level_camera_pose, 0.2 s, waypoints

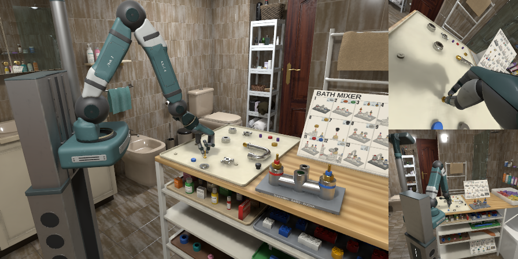R 31 442 1038, 0 100 0, 95 0 30, 0, tips 15 38 124, 16 55 126, 6 44 71. Base. Camera 1359, -1 31 95, 100 4 0
R508610510500600500595500530000t500500500i500500500m500500500 B500500500

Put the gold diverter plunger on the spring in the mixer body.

Rt500504499i501495499m500500498
